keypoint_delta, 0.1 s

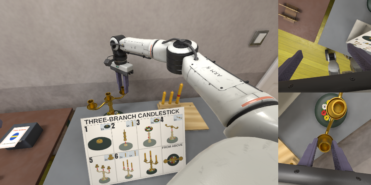R -92 391 550, 0 100 0, -76 0 65, 39. L -380 211 124, 0 100 0, 79 0 61, 128. Base. Head -38 37. Camera 595, 0 60 80, 100 0 0

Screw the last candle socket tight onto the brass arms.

R500500500512500524487500476 B500500500 E501500
